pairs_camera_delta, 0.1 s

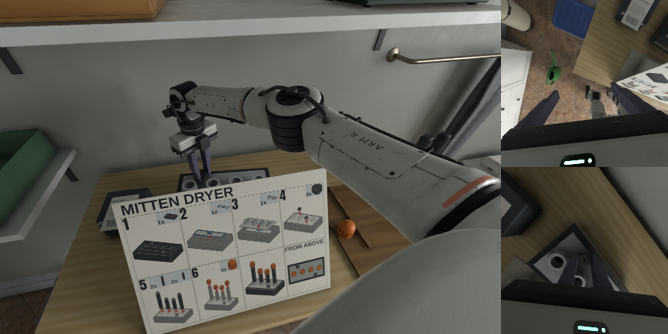R -155 22 686, 0 74 67, 64 -51 57, 30. L -385 190 228, 0 74 67, 73 -46 51, 128. Base. Head -32 42. Camera 569, 0 -74 -67

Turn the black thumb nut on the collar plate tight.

R: position x=+0 y=-1 z=-1 rotation rx=+0.0 ry=+20.4 rz=+18.4 grip=-29 | L: position x=+0 y=+0 z=+0 | base forward=+0 left=+0 turn_left=+0.0
